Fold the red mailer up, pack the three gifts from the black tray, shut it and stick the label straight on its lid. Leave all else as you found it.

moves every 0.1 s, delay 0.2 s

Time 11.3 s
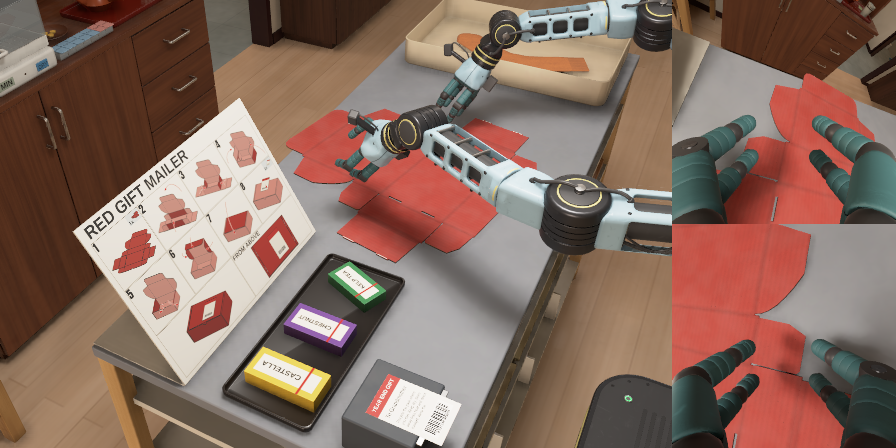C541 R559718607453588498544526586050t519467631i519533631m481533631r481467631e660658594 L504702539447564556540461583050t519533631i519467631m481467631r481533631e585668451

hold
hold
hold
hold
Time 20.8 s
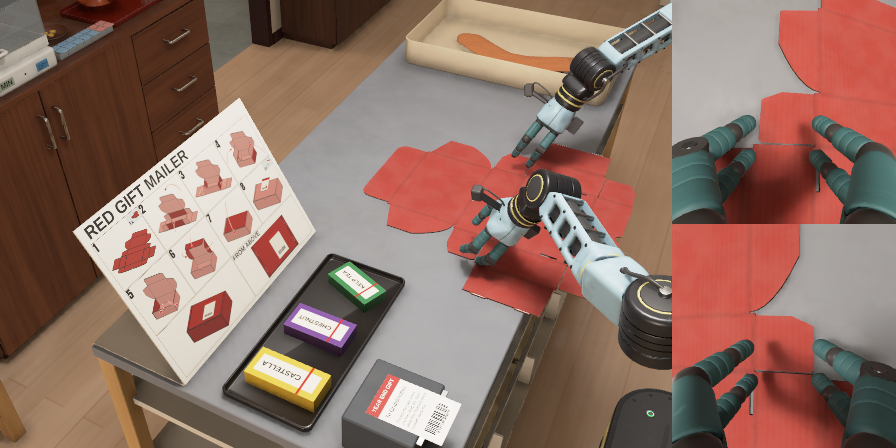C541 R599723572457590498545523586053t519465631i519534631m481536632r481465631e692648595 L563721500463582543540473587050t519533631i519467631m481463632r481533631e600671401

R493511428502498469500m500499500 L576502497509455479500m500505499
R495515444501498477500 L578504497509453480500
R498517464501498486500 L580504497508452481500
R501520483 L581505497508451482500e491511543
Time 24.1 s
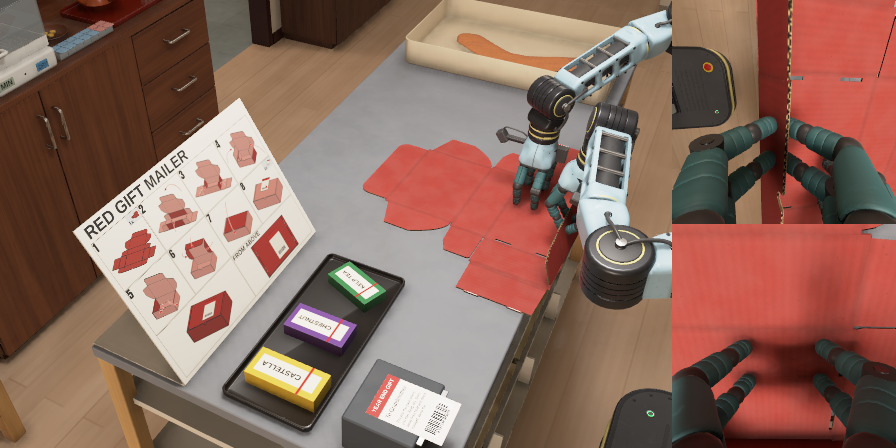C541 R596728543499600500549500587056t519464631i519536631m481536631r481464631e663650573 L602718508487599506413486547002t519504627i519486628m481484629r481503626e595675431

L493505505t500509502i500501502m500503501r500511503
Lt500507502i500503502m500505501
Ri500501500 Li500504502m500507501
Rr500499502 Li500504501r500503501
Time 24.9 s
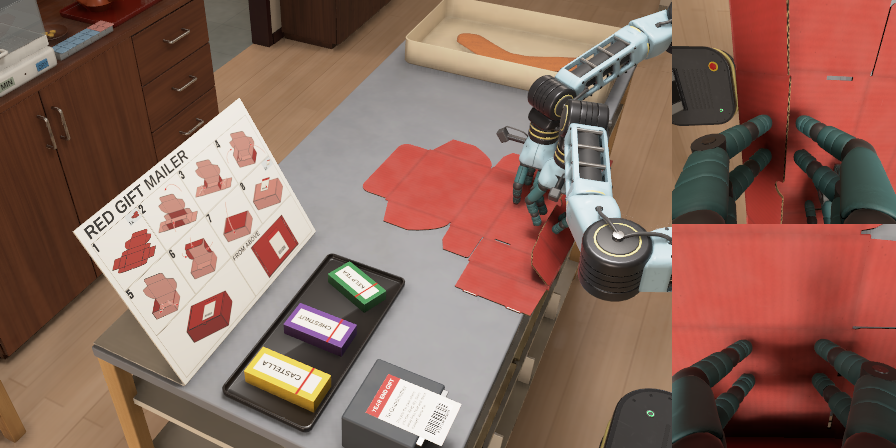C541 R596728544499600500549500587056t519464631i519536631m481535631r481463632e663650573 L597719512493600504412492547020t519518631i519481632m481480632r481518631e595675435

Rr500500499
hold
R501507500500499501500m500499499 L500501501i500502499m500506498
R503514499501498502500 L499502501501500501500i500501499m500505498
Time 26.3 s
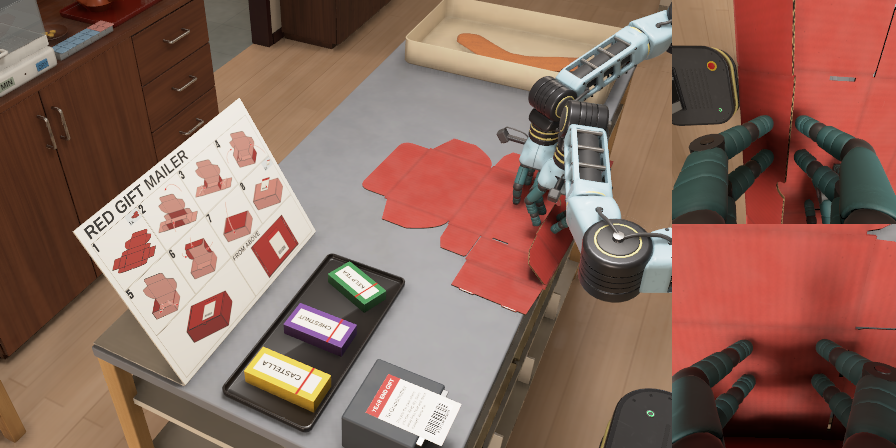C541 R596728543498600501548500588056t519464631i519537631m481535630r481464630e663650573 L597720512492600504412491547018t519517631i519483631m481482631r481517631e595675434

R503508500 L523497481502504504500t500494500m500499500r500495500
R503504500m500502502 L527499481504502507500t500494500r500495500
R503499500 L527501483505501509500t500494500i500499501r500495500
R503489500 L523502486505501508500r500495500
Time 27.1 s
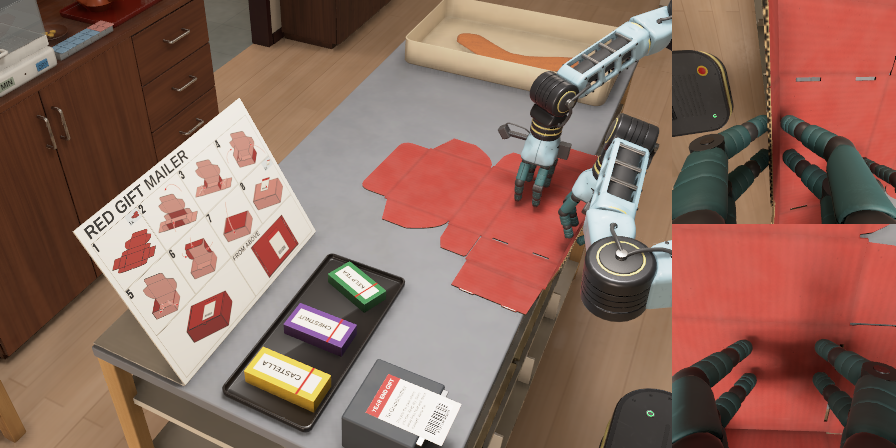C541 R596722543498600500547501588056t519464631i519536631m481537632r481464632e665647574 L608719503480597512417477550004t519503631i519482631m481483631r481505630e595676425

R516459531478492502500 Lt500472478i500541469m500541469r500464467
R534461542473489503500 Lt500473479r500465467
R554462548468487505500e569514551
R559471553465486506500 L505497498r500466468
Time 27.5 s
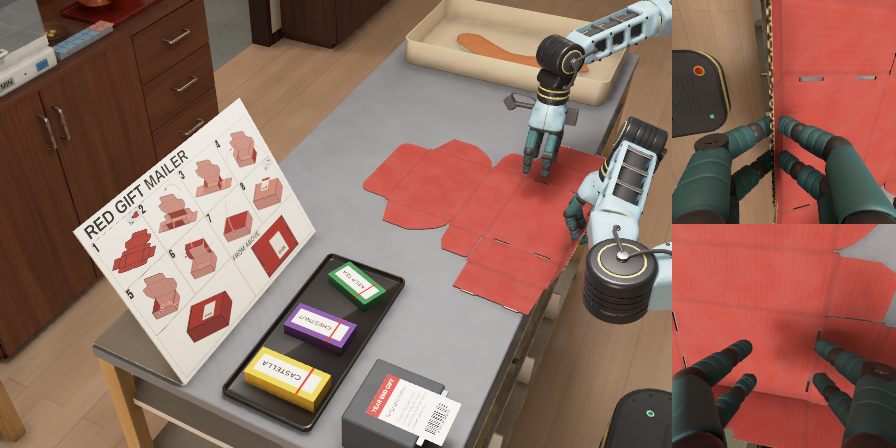C541 R599711549497599484541516590056t519464631i519536631m481536631r481465631e672646581 L609719503479597513417475550000t519500629i519488629m481488629r481500628e595676425

R551484556464486508500 L511493495
R536498553463487509500 L522488490500498500500
R525508548464488509500 L532483484
R516515537465490510500 L542475480500497500500e498481508
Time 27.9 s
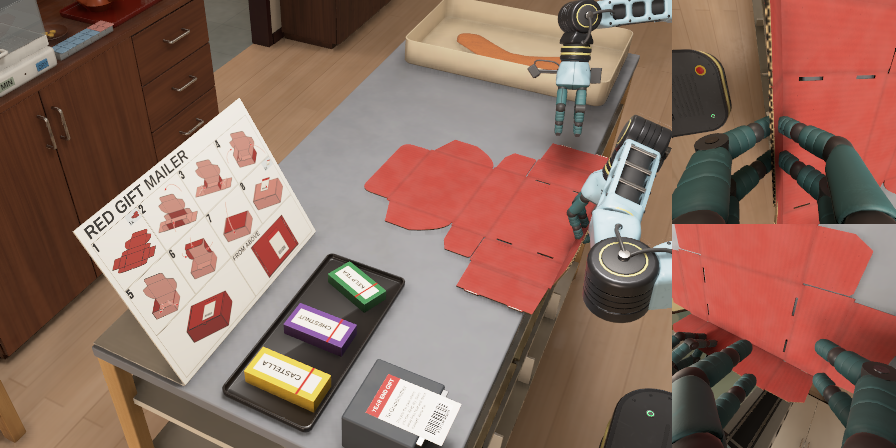C541 R617702567496583444523555580056t519464631i519536631m481537631r481464631e696655597 L612718502479597513417475550000t519500629i519488629m481488629r481500628e595675425

R511519525467491511500e497526501 L548467478499496500500e497462512
R507525514471493511500e486533496 L545459480499496500500e498447512
R504530506475494510500 L537454485e501445512
R501532499482496507500 L524456491499497499500e504451508
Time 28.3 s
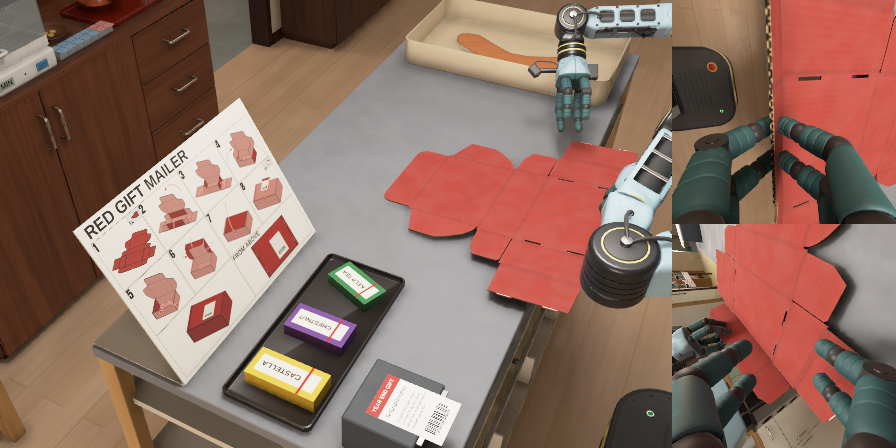C541 R621705576496559420510580559056t519464631i519536631m481537631r481464631e697663599 L624710497478597513415475547000t519500629i519488629m481488629r481500628e594671426

R499529496 L512460496e506458503
R499522495 L505471499e505469499
hold
R500505497 L502492499
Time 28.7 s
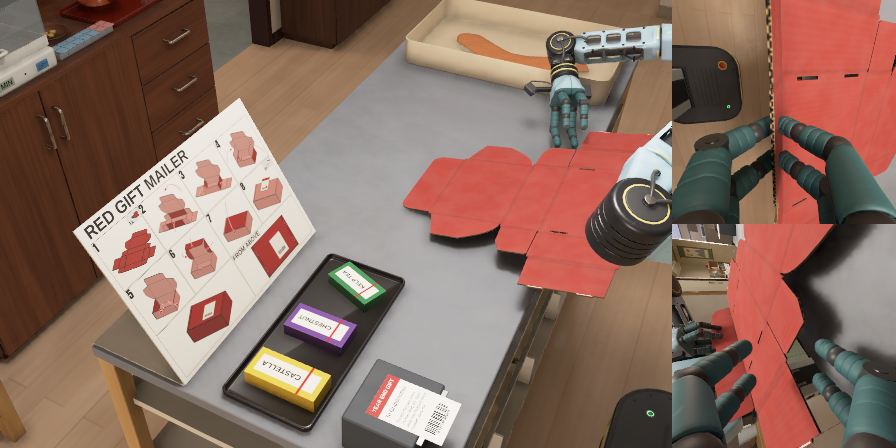C541 R621715577496542409501591542056t519464631i519536631m481537631r481464631e691673596 L631695494478597511414475545000t519500629i519488629m481488629r481500628e595652429

hold
hold
hold
hold
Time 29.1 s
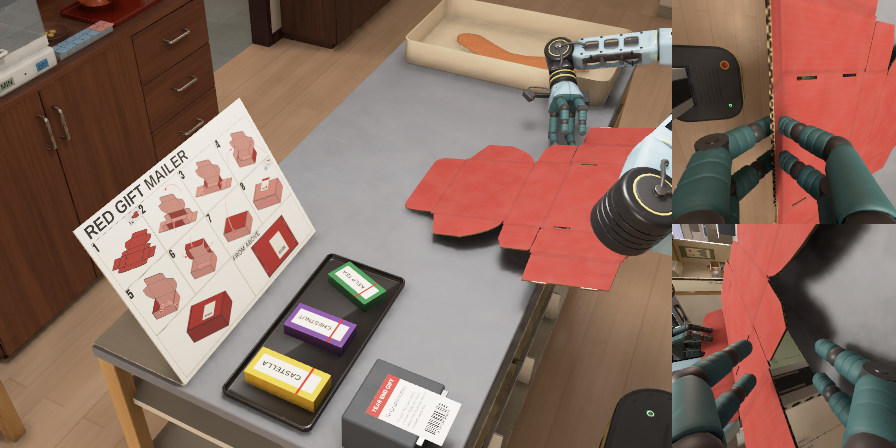C541 R620717576496542409501591542056t519464631i519536631m481537631r481464631e691674596 L631693494479597511414476544000t519500629i519488629m481488629r481500628e596650429

hold
L500500499
R500499499 L499500499
hold
Lt500474481
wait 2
R494501492494499489500t500505500i500495500m500495500r500505500
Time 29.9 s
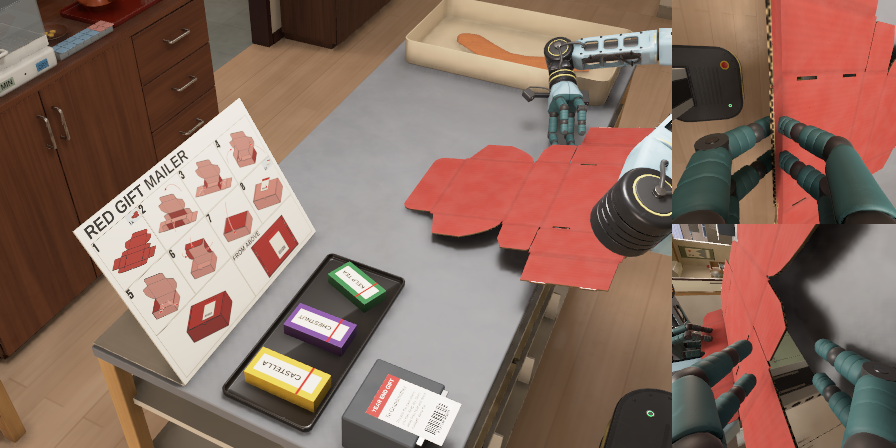C541 R620717576496542409501591542056t519464631i519536631m481537631r481464631e691674596 L631694494479597511414476544000t519500629i519488629m481488629r481500628e596650429

R487502485489498480500
R485501477489498480500t500505500i500495500m500495500r500505500
R488500474t500505500i500495500m500495500r500505500
R494498477t500505500i500495500m500495500r500505500
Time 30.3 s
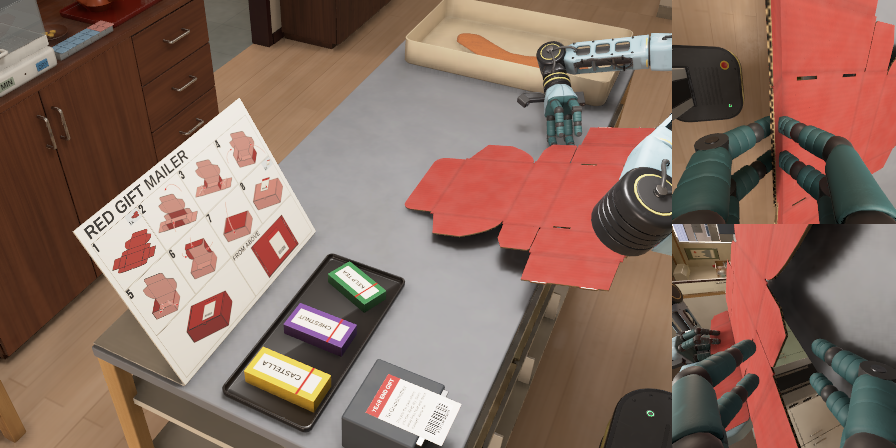C541 R617717573503535406515593535047t519468631i519532631m481533631r481468631e682677591 L631694495479597511414476544000t519500629i519488629m481488629r481500628e596650429

R498498483t500505500i500495500m500494500r500505500
R500499490t500505500i500495500m500494500r500505500
Rt500505500i500495500m500494500r500505500
R500500497t500505500i500495500m500494500r500505500 L500500499
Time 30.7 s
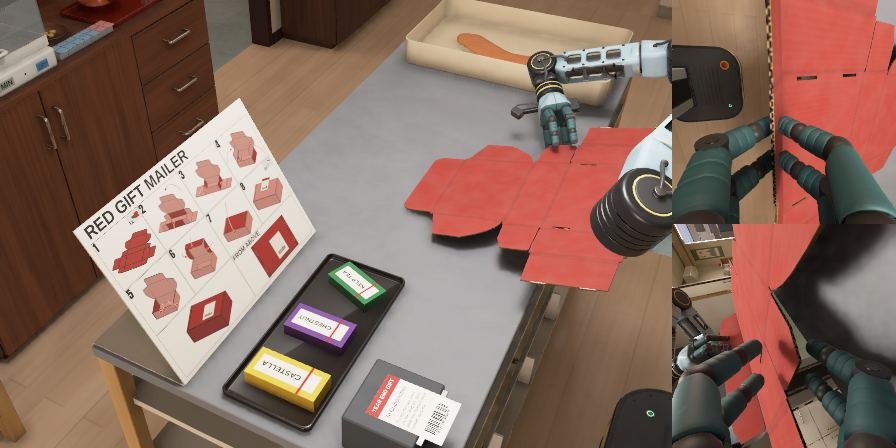C541 R616717567505532405519593532036t519474631i519526631m481527632r481474631e681678590 L631694494479597511414476544000t519500629i519488629m481488629r481500628e596650429

Rt500505500i500495500m500494500r500505500
Rt500505500i500495500m500494500r500505500
Rt500505500i500495500m500494500r500505500
R501500499t500505500i500495500m500494500r500505500
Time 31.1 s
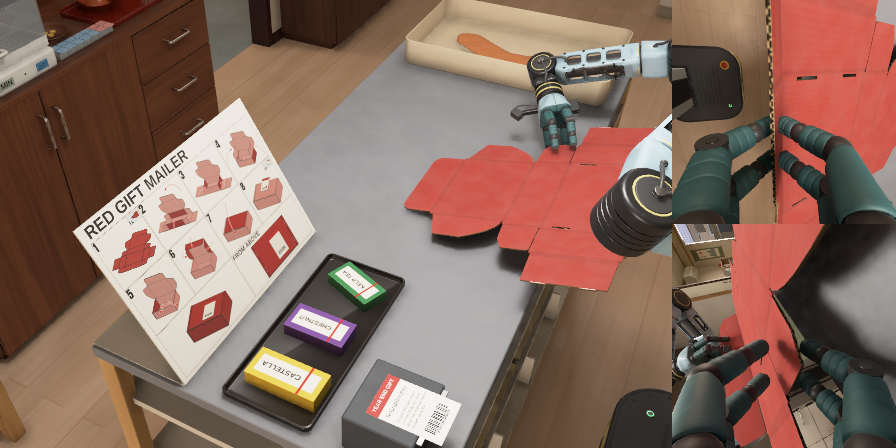C541 R615717567505532405519593532025t519480631i519521631m481521632r481479631e681678590 L631694494479597511414476544000t519500629i519488629m481488629r481500628e596650429

Rt500505500i500495500m500494500r500505500
Rt500505500i500495500m500494500r500505500
Rt500505500i500495500m500494500r500505500
Rt500505500i500495500m500494500r500505500
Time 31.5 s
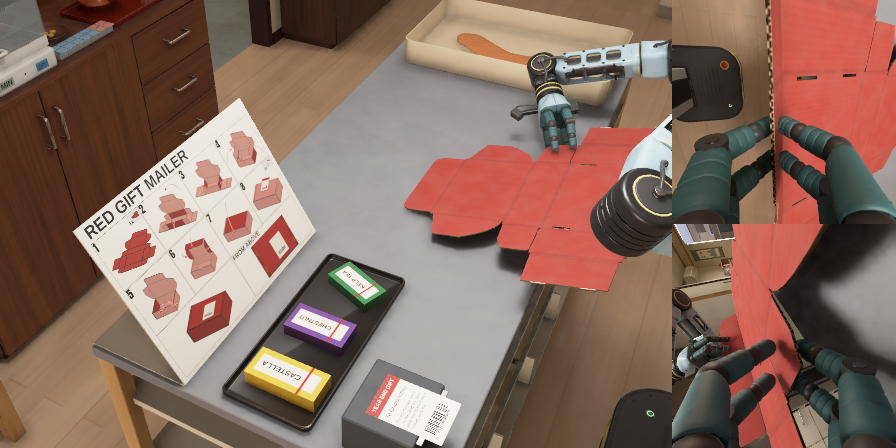C541 R615717567505532405519593532014t519486631i519516631m481514632r481484631e681678590 L631694494479597511414476544000t519500629i519488629m481488629r481500628e596650429

R501500499501500501500t500505500i500495500m500494500r500505500 L500500499
R497499501504500507500t500505500i500495500m500494499r500505500 L497504502
R493498503508500514500t500500499i500495500m500499499r500505500 L493510505499499499500
R487498506514500523500t500506497i500491496m500489495r500510496 L485520509498499497500
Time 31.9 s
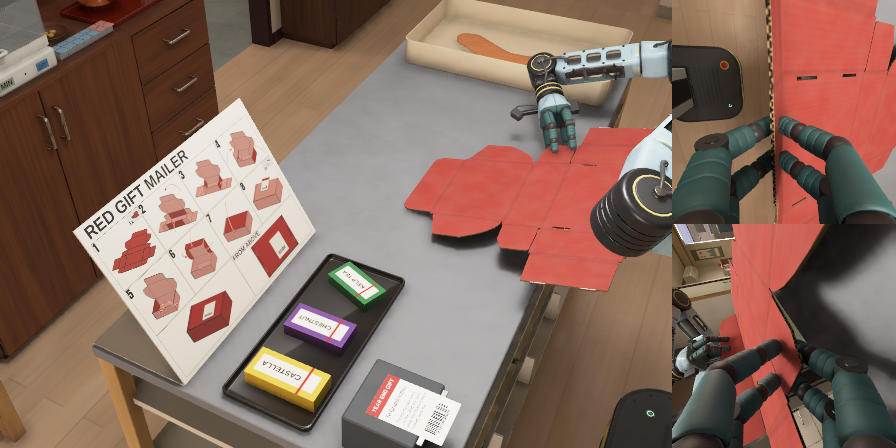C541 R615717567505532406518593533003t519491631i519510631m481508632r481490631e681678590 L631694494479597511414476545000t519500629i519488629m481488629r481500628e596650429

R482500508519500531500t500518490i500472483m500471482r500527483 L478528514498498495500t500475481m500540468
R479502510523500537500t500527482i500459467m500459466r500540467 L471535518498498493500
R478505510525501541500t500527480i500457461m500457460r500542462e526488515 L467539520497498493500
R480508509525501542500t500525482i500456461r500541463e531492515 L465541520497498493500
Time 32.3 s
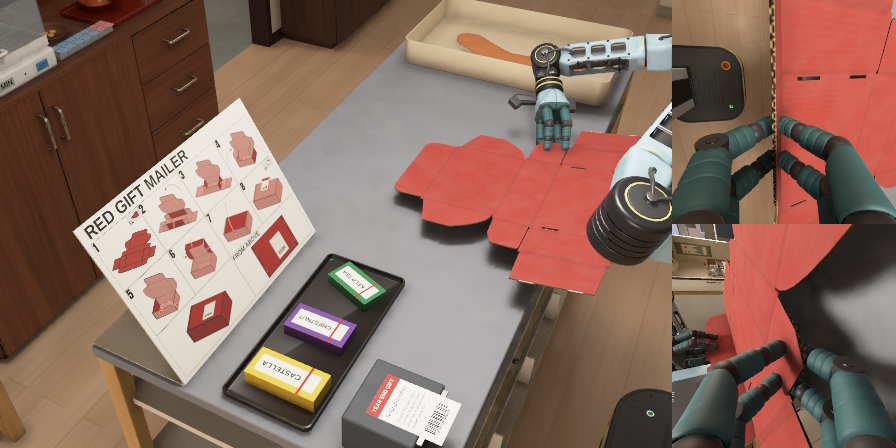C541 R611718569495546411495589546000t519496629i519510631m481506631r481492631e683675592 L626700498483598508412481544000t519500629i519488629m481488629r481500628e595653429

R483510507523501543500t500524483r500541464e535498514 L465539519497498493500
R489510503521501541500r500540465 L469532517498498493500
R496508499519501540500t500523484 L474524514499498493500i500538471r500465467
R502506495518501538500 L481516512500498494500
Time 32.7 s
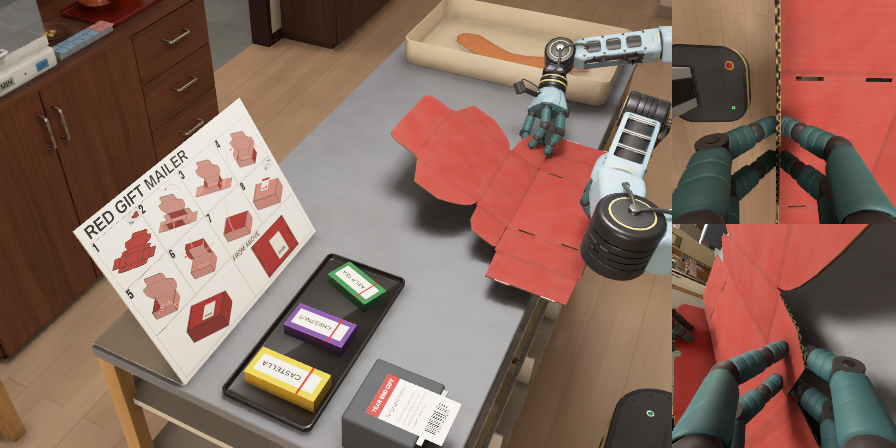C541 R603721573470559425461564566000t519498628i519510631m481505631r481493630e692672597 L615713504492600502410491544000t519500629i519488629m481488629r481500628e594661430

R507505493516500536500 L487509509500498495500
R510505491515501533500 L491505507500498495500
R511505490514501531500 L494502505499498496500
R510505491512501527500 L496501504
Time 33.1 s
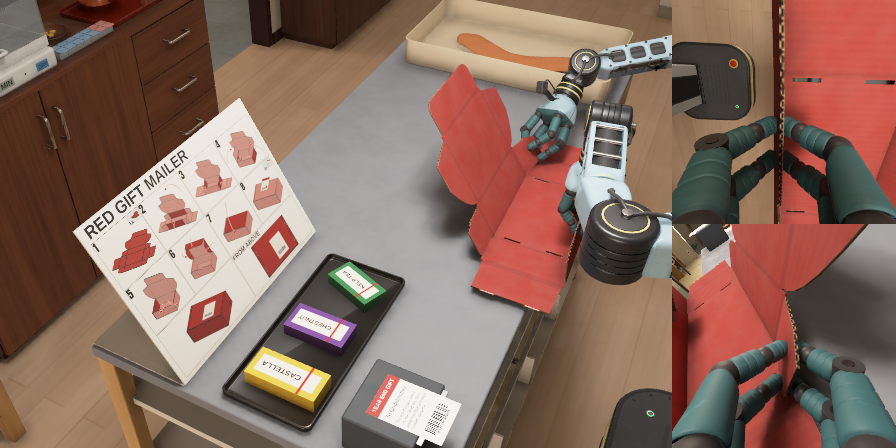C541 R603723573443553438442527577000t519497628i519509631m481505630r481493630e709675600 L609719507500600500409500542000t519501629i519489629m481488629r481500628e594665433

R509505492510500521500 L498500502500499499500
R506507494509499513500t499525482i500458462m500460462 L499500502500499499500
R503509495508499505500 L500499501
R501512495509499500500i500458463m500460463r500541463
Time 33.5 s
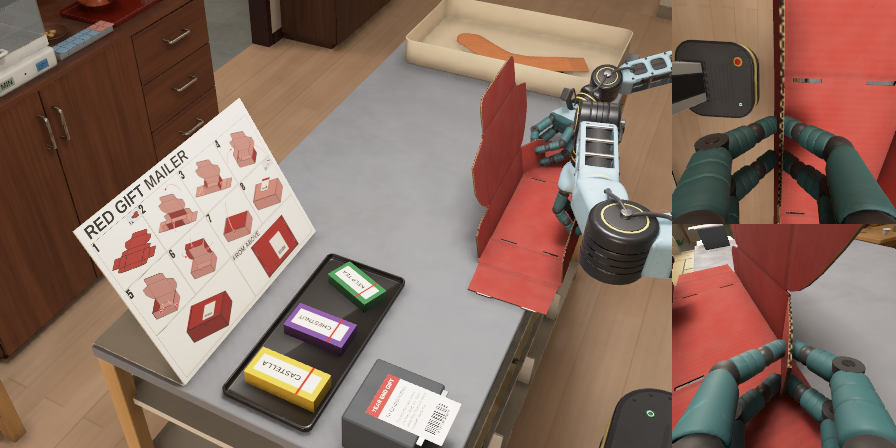C541 R605724571430545444439504579000t519497629i519508631m481504630r481492630e717678601 L608719508503600499409503542000t519501629i519489629m481488629r481500628e594666433

R500514495508499497500
R500514495507499496500
hold
hold
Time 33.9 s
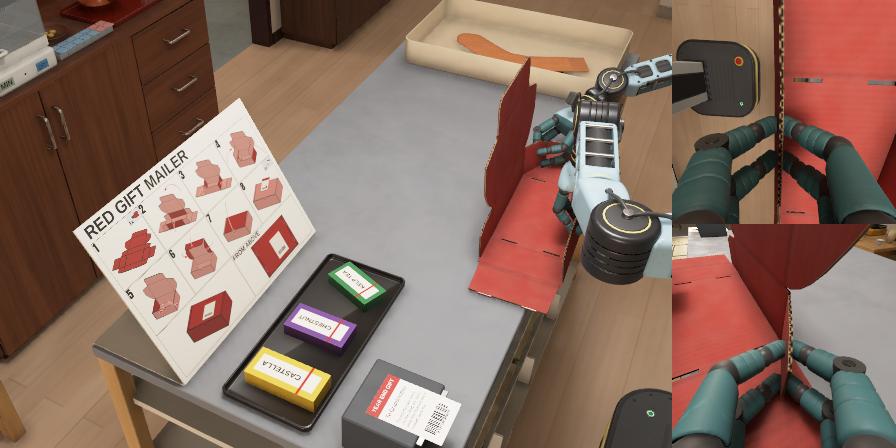C541 R606725571428547448439495579000t519497628i519508630m481504630r481492630e718678601 L608719508503600499409504542000t519501629i519489629m481488629r481500628e594666433

hold
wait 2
L502498500502500505500t500486492i500522489m500523487r500479486
L505496498504500509500t500499500i500499500m500501500r500501500
L509488496506501513500t500502500i500498500m500498500r500502500
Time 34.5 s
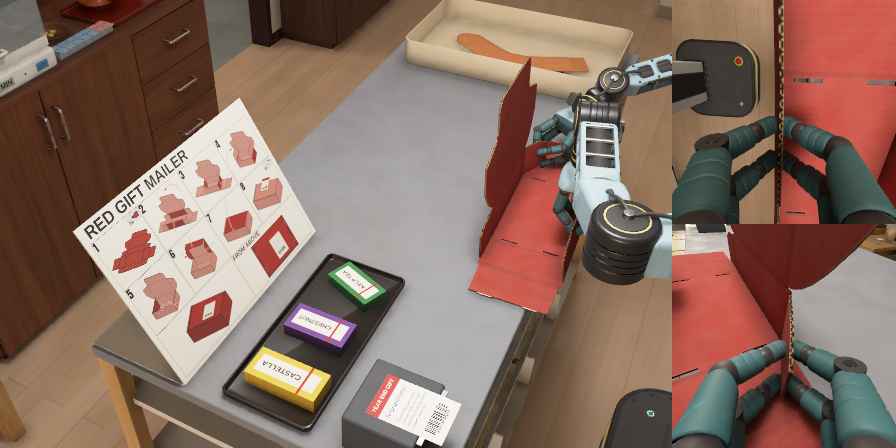C541 R606725571428548449440494579000t519497628i519509630m481504630r481492630e718677601 L608719508503600499409503542000t519501629i519489629m481488629r481500628e594666434

L509479493508501515500t500504500i500496500m500496500r500504500
L500467482509501514500t500515500i500490500m500490500r500514500
L485462469511501510500t500525500i500478500m500478500r500524501
L463472459516502499500t500521501i500482501m500482501r500521502
